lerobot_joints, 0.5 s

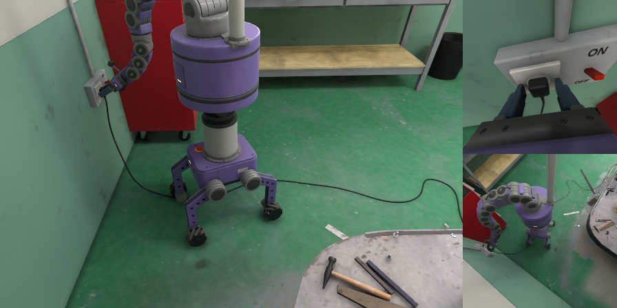R joints 70 33 -7 20 148 20 -3, 470 -464 182, 79 -33 -51, -38 -92 1, 59. Torso joints 67. Base. Camera 387 1138 906, -28 -73 -62, -93 37 -2
{"j1.pos": 69.6, "j2.pos": 33.1, "j3.pos": -7.0, "j4.pos": 20.5, "j5.pos": 148.5, "j6.pos": 19.6, "j7.pos": -3.3, "grip.pos": 63, "t1.pos": 67.0, "forward.pos": 0.0, "left.pos": 0.0, "turn_left.pos": 0.0}

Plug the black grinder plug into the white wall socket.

{"j1.pos": 70.4, "j2.pos": 32.1, "j3.pos": -5.5, "j4.pos": 22.9, "j5.pos": 146.2, "j6.pos": 21.7, "j7.pos": -6.8, "grip.pos": 100, "t1.pos": 67.0, "forward.pos": 0.0, "left.pos": 0.0, "turn_left.pos": 0.0}
